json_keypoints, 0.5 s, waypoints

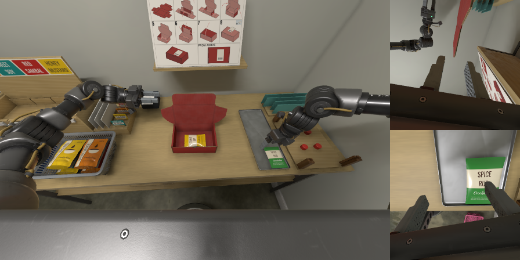R 442 -379 969, 4 5 -100, 24 -97 -4, 93. L 609 182 1127, 1 -100 -7, 100 1 1, 34. Base. Head 0 54. Camera 123 0 1534, 59 0 -81, 0 -100 0
{"right": {"points": [437.2, -384.3, 1088.9, 428.9, -323.7, 971.2, 455.8, -433.6, 967.1]}, "left": {"points": [607.6, 302.0, 1136.1, 636.0, 182.7, 1127.4, 582.4, 182.0, 1127.0]}, "base": [0.0, 0.0, 0.000], "head": [-0.001, 0.943]}

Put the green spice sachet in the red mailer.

{"right": {"points": [430.7, -445.7, 1043.8, 427.2, -389.4, 923.7, 434.3, -502.4, 923.9]}, "left": {"points": [607.5, 302.4, 1136.3, 635.9, 183.1, 1127.6, 582.3, 182.4, 1127.2]}, "base": [0.1, 0.0, 0.000]}
